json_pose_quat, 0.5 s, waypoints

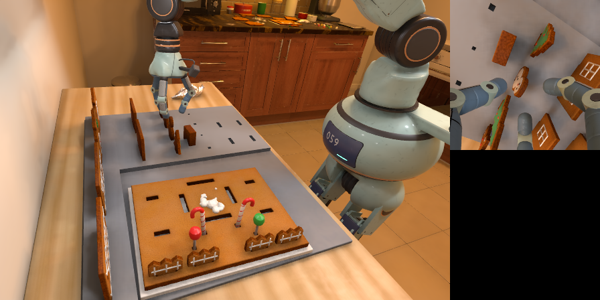R 557 -168 110, 0 13 -99, 100 0 0, 46, tips 0 -31 147, 27 16 147, -27 15 147. Base. Camera 706 514 447, -36 -75 -55, -92 37 10
{"arm": {"position": [0.557, -0.168, 0.110], "rotation": [0.046, -0.706, -0.705, -0.049], "gripper": 0.046, "thumb": [0.000, -0.031, 0.147], "index": [0.027, 0.016, 0.147], "middle": [-0.027, 0.015, 0.147]}, "base": [0.000, 0.000, 0.000]}

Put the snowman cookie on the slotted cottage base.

{"arm": {"position": [0.557, -0.169, 0.082], "rotation": [0.045, -0.706, -0.706, -0.049], "gripper": 0.019, "thumb": [0.000, -0.016, 0.147], "index": [0.014, 0.008, 0.147], "middle": [-0.013, 0.007, 0.147]}}
